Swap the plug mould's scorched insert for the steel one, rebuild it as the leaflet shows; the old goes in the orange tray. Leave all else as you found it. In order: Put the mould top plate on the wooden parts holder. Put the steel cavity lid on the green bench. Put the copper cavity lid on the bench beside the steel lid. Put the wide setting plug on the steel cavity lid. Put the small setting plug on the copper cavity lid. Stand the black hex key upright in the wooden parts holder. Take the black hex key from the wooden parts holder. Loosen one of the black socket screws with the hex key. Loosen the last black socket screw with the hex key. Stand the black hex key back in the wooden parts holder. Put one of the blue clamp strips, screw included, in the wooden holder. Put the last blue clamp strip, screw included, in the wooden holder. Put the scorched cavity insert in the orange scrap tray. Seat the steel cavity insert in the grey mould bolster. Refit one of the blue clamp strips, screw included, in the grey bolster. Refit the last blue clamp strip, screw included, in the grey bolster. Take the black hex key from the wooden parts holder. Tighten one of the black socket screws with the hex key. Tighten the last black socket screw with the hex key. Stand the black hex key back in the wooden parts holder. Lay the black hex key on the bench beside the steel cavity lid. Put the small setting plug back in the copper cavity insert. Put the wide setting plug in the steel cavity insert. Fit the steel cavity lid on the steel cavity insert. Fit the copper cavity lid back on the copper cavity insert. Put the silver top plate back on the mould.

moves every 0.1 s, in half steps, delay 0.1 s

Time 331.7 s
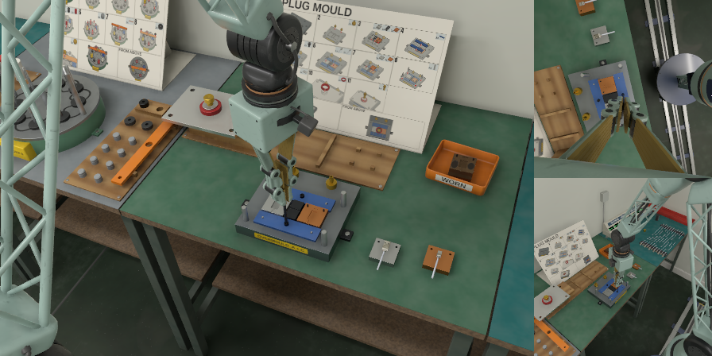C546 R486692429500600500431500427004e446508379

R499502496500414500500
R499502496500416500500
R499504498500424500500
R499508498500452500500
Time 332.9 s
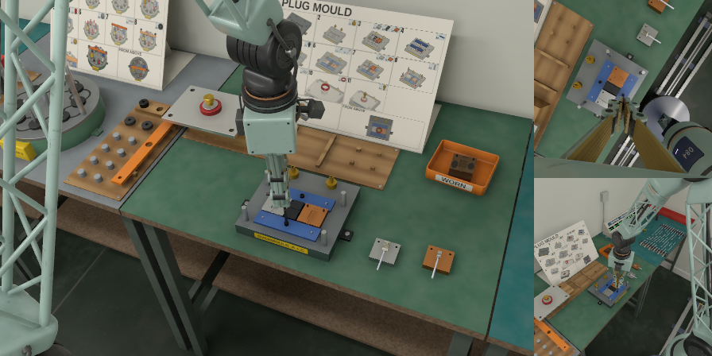C546 R486694428500600500485500401004e447508380

R501502502500586500500
R501502502500586500500
R503502503498584499500
R504502501499584502500
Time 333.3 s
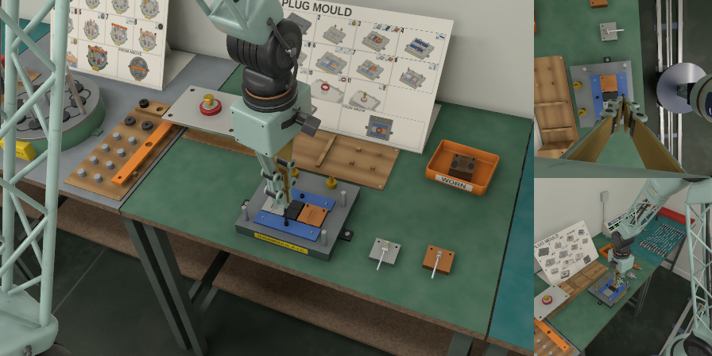C546 R486694429500600500431501428004e447508380

R504502501499584502500
R504502499500584500500
R502502501498584499500
R502502501498584499500
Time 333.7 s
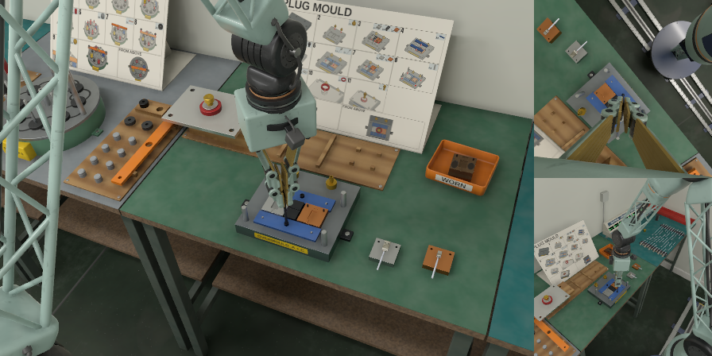C546 R487694429499600501402499480004e448509380

R502502499498586499500
R504502499500588500500
R503502497500588500500
R503502497500588500500
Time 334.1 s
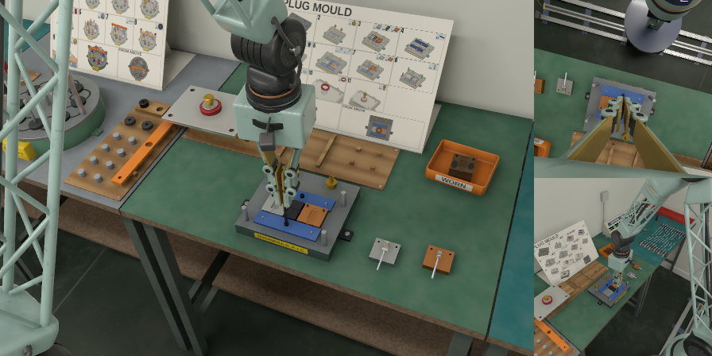C546 R488694429500600500409500541004e448509381

R503502497498588499500
R503502497498586501500
R501502496498584501500
R501502496500584500500
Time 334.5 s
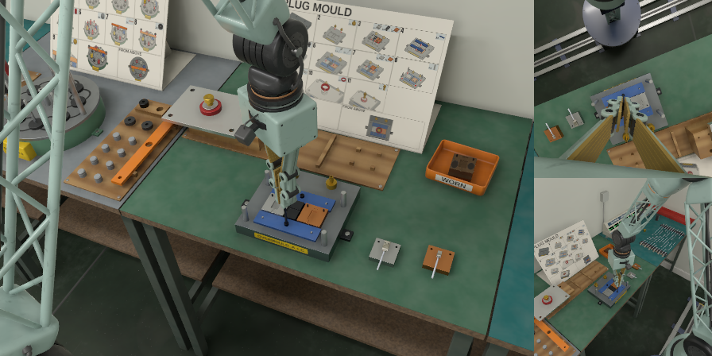C546 R488694429500600500450500587004e449509380

R499500496498584499500
R499502496498584499500
R499502496498584501500
R499502496500584500500
